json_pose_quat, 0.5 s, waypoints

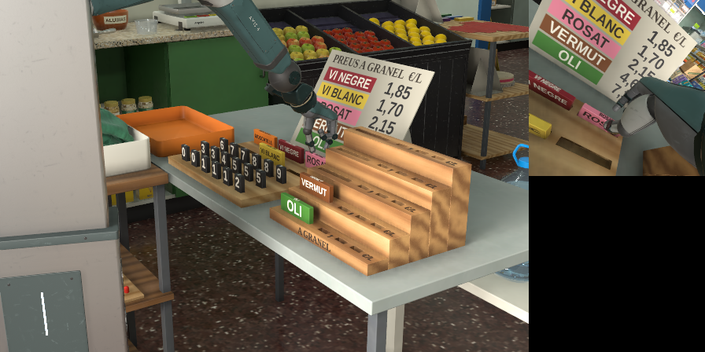R 385 -634 867, 14 0 -99, 27 -96 4, 13, tips 15 27 124, 15 67 126, 7 43 74. Base. Camera -1323 -152 1398, 93 -18 -33, -20 -98 -1
{"arm": {"position": [0.385, -0.634, 0.867], "rotation": [0.011, 0.988, 0.136, 0.071], "gripper": 0.013, "thumb": [0.015, 0.027, 0.124], "index": [0.015, 0.067, 0.126], "middle": [0.007, 0.043, 0.074]}, "base": [0.000, 0.000, 0.000]}

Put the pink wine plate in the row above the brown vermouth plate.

{"arm": {"position": [0.388, -0.637, 0.856], "rotation": [0.016, 0.988, 0.136, 0.072], "gripper": 0.008, "thumb": [0.015, 0.032, 0.124], "index": [0.016, 0.060, 0.126], "middle": [0.006, 0.043, 0.074]}}
